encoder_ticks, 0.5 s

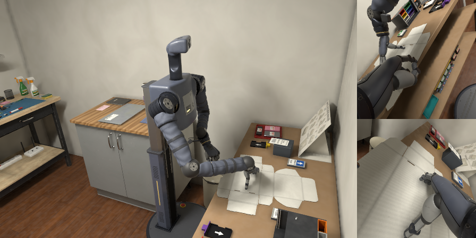R joints 35 20 -58 77 70 -59 -56, 474 -7 804, 1 2 -100, -1 100 2, 96, tips 10 -27 114, 21 119 115, 1 122 114, -13 122 111, -28 118 92. L joints -7 36 -67 128 -24 -58 47, 241 23 832, 11 -8 -99, -83 55 -13, 0, tips 33 -78 95, 29 -110 121, 5 -40 64, -9 -38 59, -22 -37 55. Torso joints 798. Base. Camera 730 -1289 1789, -43 81 -41, 89 44 -7
2450,2273,1386,2920,2848,1380,1406,96,10,-27,114,21,119,115,1,122,114,-13,122,111,-28,118,92,1968,2455,1282,3501,1771,1390,2583,0,33,-78,95,29,-110,121,5,-40,64,-9,-38,59,-22,-37,55,798,0,0,2048

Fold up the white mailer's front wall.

2451,2269,1373,2907,2866,1356,1366,96,15,-26,115,21,119,115,4,121,116,-13,122,111,-28,119,91,1953,2409,1283,3487,1736,1358,2591,0,33,-78,95,29,-110,121,5,-40,64,-9,-38,58,-22,-37,55,798,0,0,2048
